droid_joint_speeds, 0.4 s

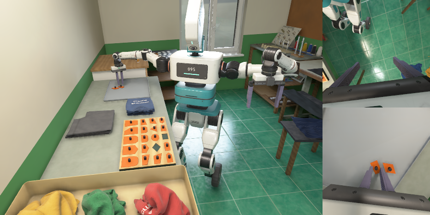R joints 87 135 -96 51 -84 85 -134, -148 -773 827, 0 0 -100, 76 -65 0, 27. L joints 161 84 -131 113 -72 115 -129, 320 430 1015, 0 0 -100, -35 94 0, 128. Torso joints 276. Base. Camera 1416 368 1529, -80 -38 -46, -40 91 -4

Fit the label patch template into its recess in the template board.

[0.08, -0.02, -0.10, -0.03, -0.02, -0.07, -0.01, 0.79, 0.00, 0.00, 0.00, 0.00, 0.00, 0.00, 0.00, 0.00, 0.000, 0.000, 0.000, 0.000]
